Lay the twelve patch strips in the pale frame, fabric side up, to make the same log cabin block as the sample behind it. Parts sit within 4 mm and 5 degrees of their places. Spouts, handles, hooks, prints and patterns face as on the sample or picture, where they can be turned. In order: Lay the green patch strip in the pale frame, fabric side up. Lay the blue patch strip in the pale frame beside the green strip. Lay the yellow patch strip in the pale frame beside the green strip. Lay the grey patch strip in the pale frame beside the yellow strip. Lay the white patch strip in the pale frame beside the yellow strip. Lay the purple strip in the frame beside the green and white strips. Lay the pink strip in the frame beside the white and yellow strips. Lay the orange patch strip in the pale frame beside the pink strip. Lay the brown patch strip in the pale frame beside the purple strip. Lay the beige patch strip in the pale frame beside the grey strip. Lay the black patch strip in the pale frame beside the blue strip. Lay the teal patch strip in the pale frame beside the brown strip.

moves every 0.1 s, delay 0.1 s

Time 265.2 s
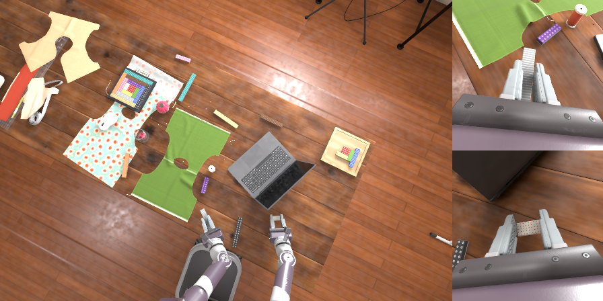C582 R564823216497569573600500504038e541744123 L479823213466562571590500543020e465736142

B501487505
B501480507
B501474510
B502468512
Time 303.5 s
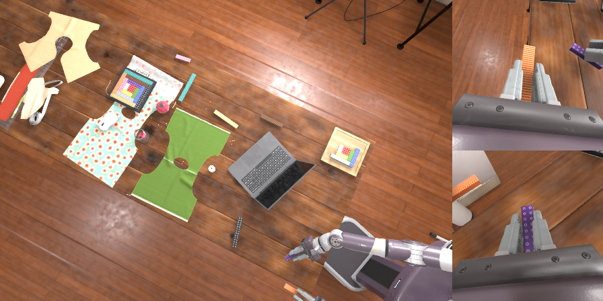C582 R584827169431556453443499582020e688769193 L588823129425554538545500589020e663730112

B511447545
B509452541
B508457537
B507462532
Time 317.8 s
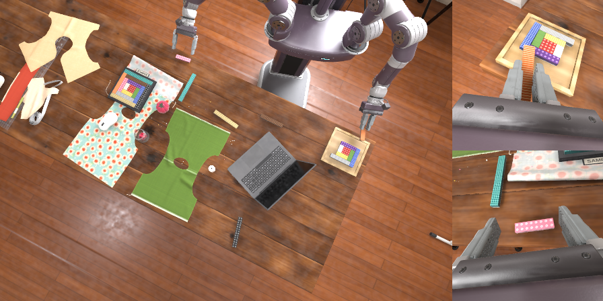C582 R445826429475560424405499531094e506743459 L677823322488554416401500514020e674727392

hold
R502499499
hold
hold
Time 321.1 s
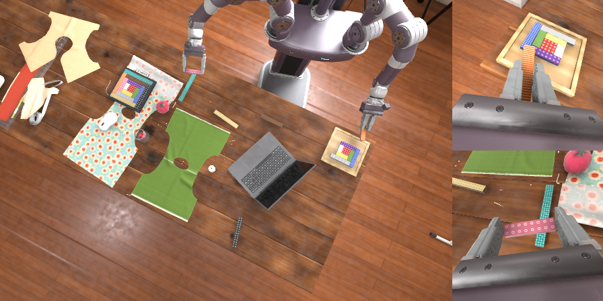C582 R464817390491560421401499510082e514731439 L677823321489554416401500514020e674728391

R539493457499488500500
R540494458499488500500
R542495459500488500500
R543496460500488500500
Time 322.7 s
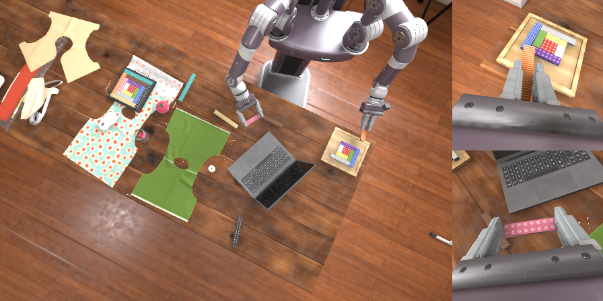C582 R539815328543560433416499445082e538727404 L677823321489554416401500514020e674728391

R553500477500490499500
R553500478500490499500
R553501480499490500500
R554502482499491500500
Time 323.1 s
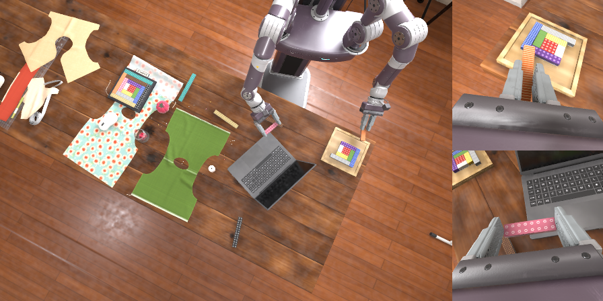C582 R565815317554560441427499432082e549729394 L677823321489554416401500514020e674728391

R554502483500491500500
R554502484500491499500
R555503486499492499500
R556503487499492500500
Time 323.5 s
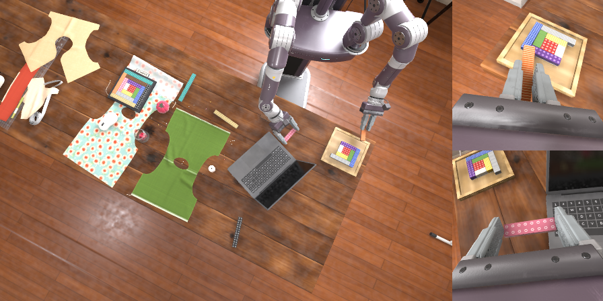C582 R589817309561560449436499423082e559733387 L678823321489554416401500514020e674728391

R556504489500492500500
R556505490500493500500
R556506492499493499500
R556506493499493499500
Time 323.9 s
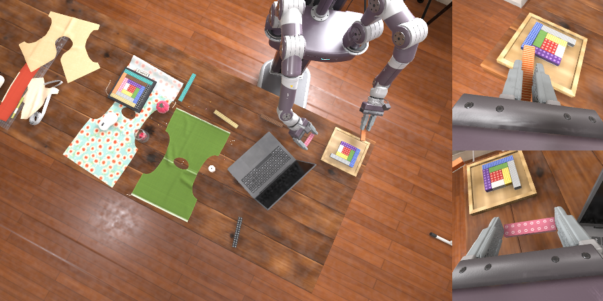C582 R610819304566560455444499417082e567737382 L678823321489554416401500514020e674728392

R556508495499494500500
R555510497500495500500
R551512499500495499500
R544512500499495499500
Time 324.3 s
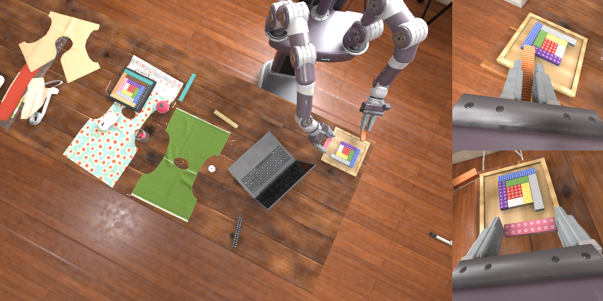C582 R637823302570560462453500412082e582746376 L678823321489554416401500514020e674728392

R531511500499497500500
R520509501500498500500
R510505501
hold
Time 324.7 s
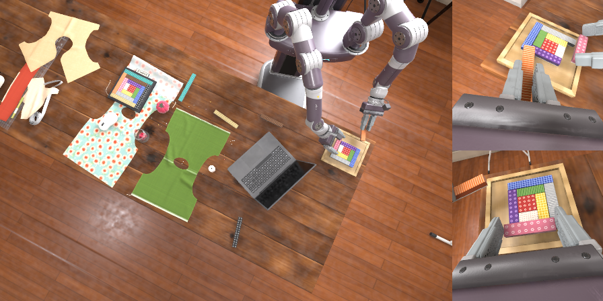C582 R647827301572560465456500410082e588752375 L678823321488554416401500514020e674728392

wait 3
R499499502
R498499503
hold
hold
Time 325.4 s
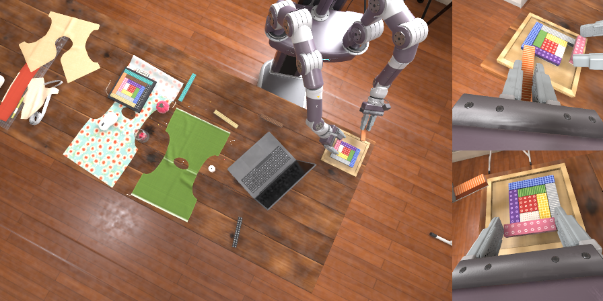C582 R647828302572560464456499410082e588752375 L678823321488554416401500514020e674728391

hold
R502506501
R504513501
R503514501
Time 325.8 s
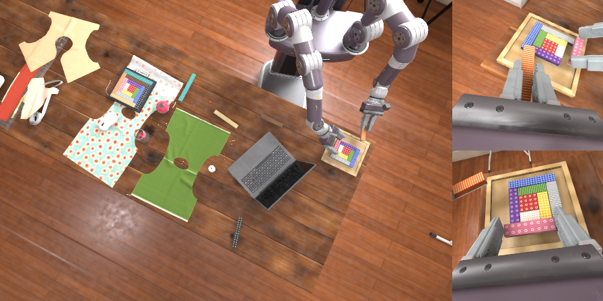C582 R647830302572560465456500410082e588753375 L678823321488554416401500514020e674728391

R500510501
R501505499
R502500496
R502500498
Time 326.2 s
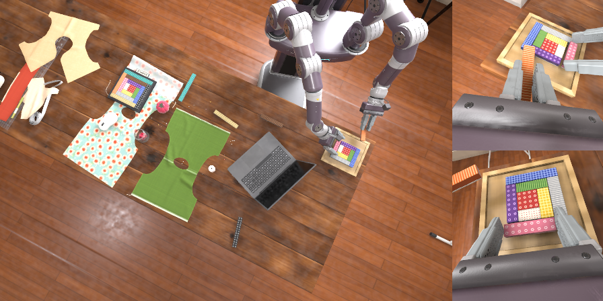C582 R649834301572560465456500410082e589758373 L678823321488554416401500514020e674728391

R500500499499500500510
R499500501499500500507
hold
hold
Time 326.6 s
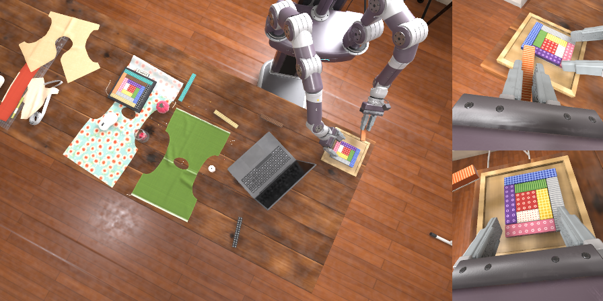C582 R649834300572560464456499410089e589758373 L678823321488554416401500514020e674728391

hold
hold
R495486502 L488500495500503500500
R488473505500499500473 L475502489500507500500
R473470512500498500500 L463504484500510500500
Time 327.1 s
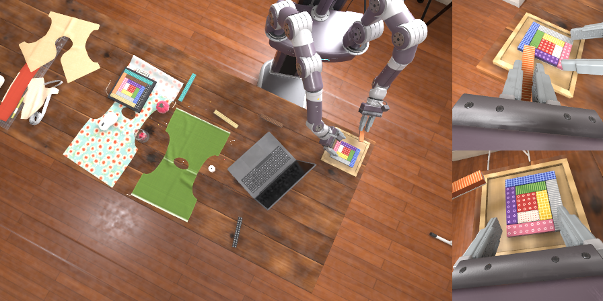C582 R648830301572560464456499410089e589757374 L674824319486554417401500517020e673728391

R460475518501497500500 L456505481500512500500
R452481521501496500500 L454505480500512500500
R449488523501496500500 L454505480500512501500
R449493523501497500500 L458504482499511501500
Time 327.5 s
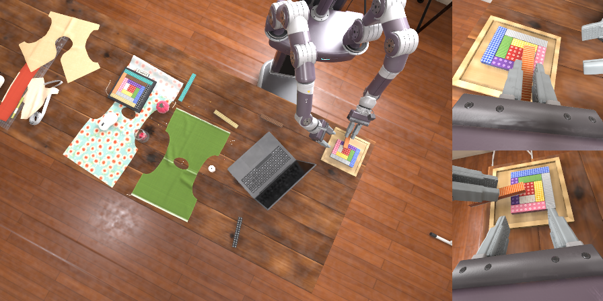C582 R627821310573560468460499408062e576741379 L653827309470554421406500535020e666732382

R449496523501497500500 L465503485499509500500
R448498523 L473501489500506500500
R448499523 L481500493500504500500
R449499524 L490500497
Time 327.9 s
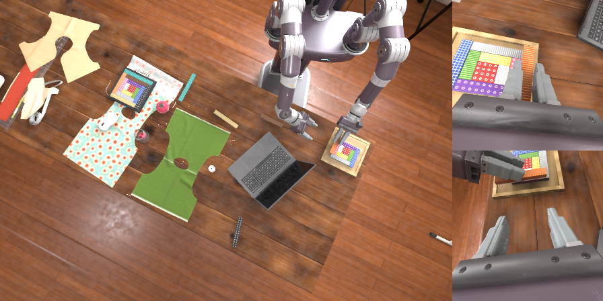C582 R605820319574560470462499407062e564735384 L641828304463554424410500544020e661735378

R448500524
R448501523500500501500
R448502522501501501500
R449503522501502501500
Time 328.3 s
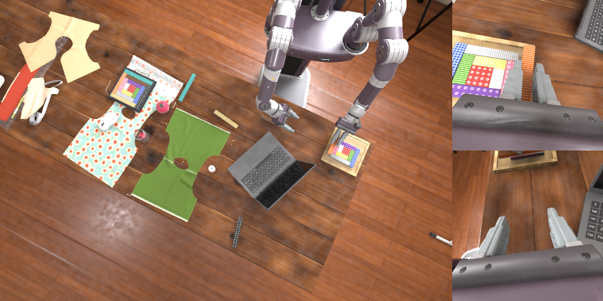C582 R583821329573561469462499408062e551733389 L641828303462554425411500545020e661735378

R450505522
R453507521500502500500
R459508518501503500500
R470508514501503501500
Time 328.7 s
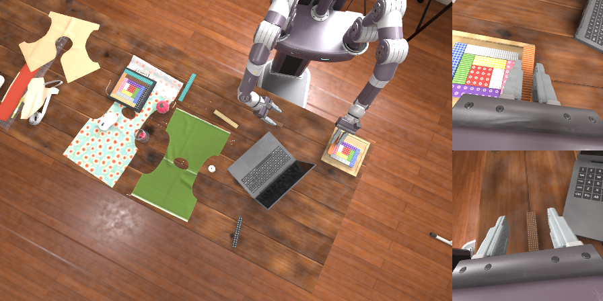C582 R562824337572561466458499409062e540734393 L640828304462554425411500545020e661735378

R480508509
R490505505
hold
hold
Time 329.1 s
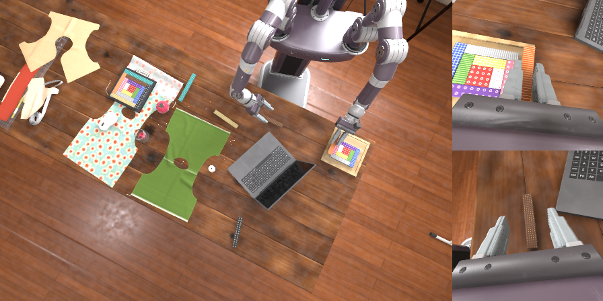C582 R557826339571562466457499410062e537735394 L640828303462554425411500545020e661735378

hold
hold
hold
R501499501 L500498502
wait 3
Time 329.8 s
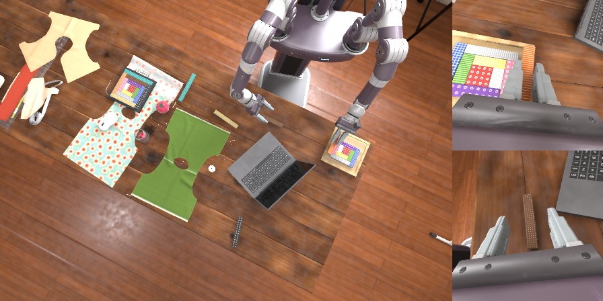C582 R557826339571562466457499410062e537735394 L640828304462554425411500545020e661735378

L500506499
R502501501500501500472 L499513498500499500500
R507509499 L500514499
R512517497500501500500 L501511500
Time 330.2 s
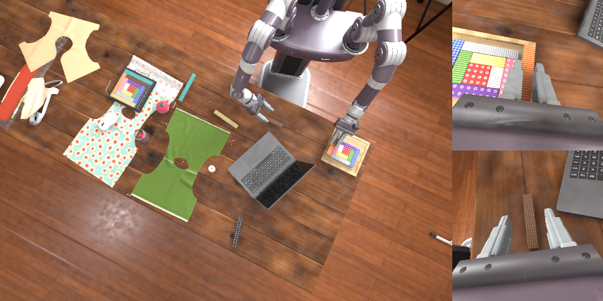C582 R558828339570562465456499410034e538736394 L640832303463554424410500544020e661739376

R514521495 L503505499
R515522494 L505501499
R512517496 L504500499
R508511498 L502501500
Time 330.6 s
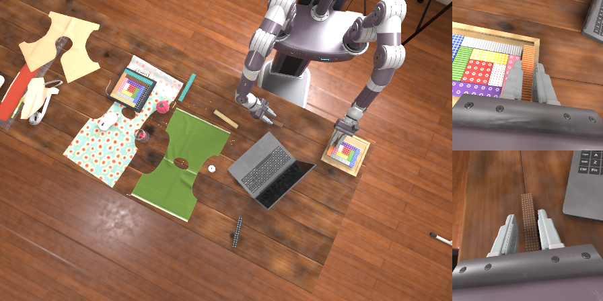C582 R564837336570562465456500410034e539743389 L642834302463554424410500544020e661740375

R504505499
hold
hold
R500499501500501500466 L500499501500500500510
L500499501500500500508
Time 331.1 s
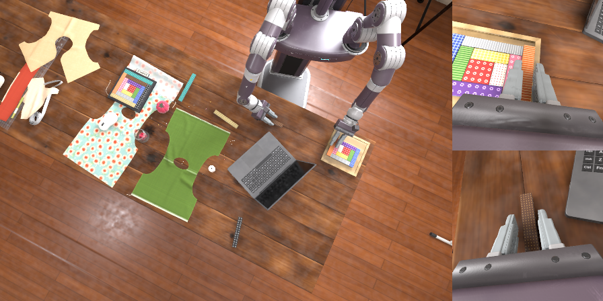C582 R565838336570562465456499410034e540744389 L642834302463554424410500544020e661741375

hold
hold
hold
hold
R502486501 L502486500
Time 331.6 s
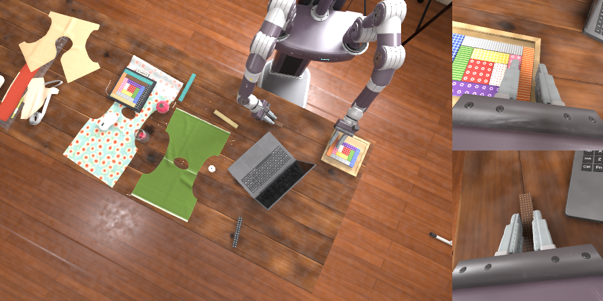C582 R565838336570562464455500411020e540744389 L642834302463554424410500544028e661741375

R507472499500499500500 L506474497500500500534
R521466496500497500500 L516469489501502500500
R535468492500496500500 L527470480501503499500
R544475489500497500500 L535478474502504499500
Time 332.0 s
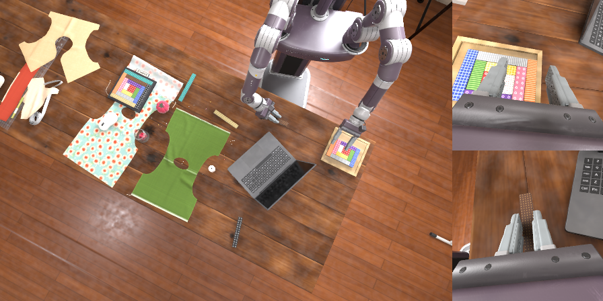C582 R573826334571562467458499409020e547734391 L648823298462555426411500546062e665732376

R550482488500497499500 L539483471502505499500
R552489488499496499500 L540489471502506499500
R552493488 L541492470502506498500
R551496489500498500500 L540496471502506498500
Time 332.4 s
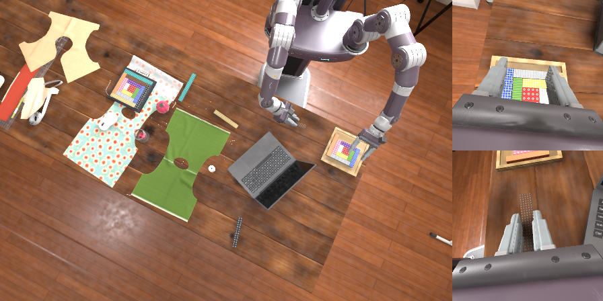C582 R593821329572562470462499408020e556731390 L663818286457558431415499553062e674732370

R551498488 L539497473502506498500
R552499488 L536499475502506498500
R552500488499499499500 L531499478501505499500
R552500488499500499500 L523499484501504499500
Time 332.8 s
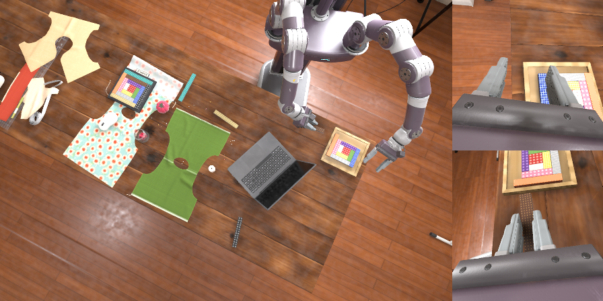C582 R619820322573562471464499407020e571734386 L681817273451561438421499561062e687742360

R551501488 L514499490501503499500
R550502488 L506498495
R551504488500502500500 L501498499
R550505487499503500500
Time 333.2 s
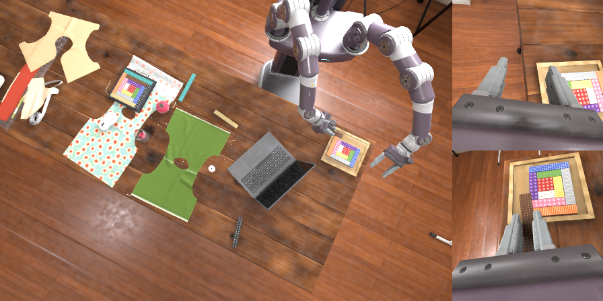C582 R642821316573562471463500407020e584739382 L686818269450562440423499563062e689746358

R550506487499503500500
R545508489499503500500
R539511491499503499500
R529510493499503499500
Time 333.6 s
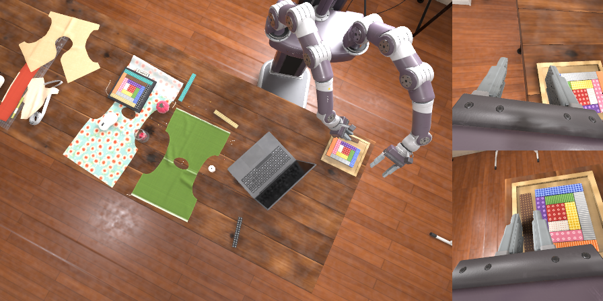C582 R660824311572562468460499408020e593745380 L686818269450562440423499563062e689746358

R518509496
R508505498
hold
hold
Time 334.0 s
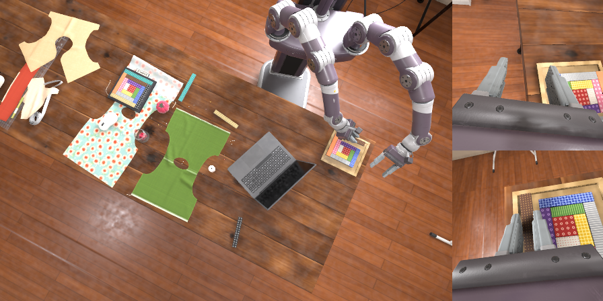C582 R667827309571561466458499409020e599752379 L685818269450562440423499563062e689746358

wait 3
L498498501
R498499502
hold
hold
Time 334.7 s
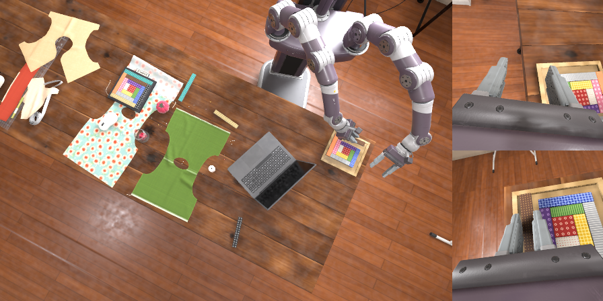C582 R667827309571561466458499409020e599752379 L685817269450562440423499563062e689745358

hold
R502506498500501500500
R505514495500502500500
R504515497
R500510499
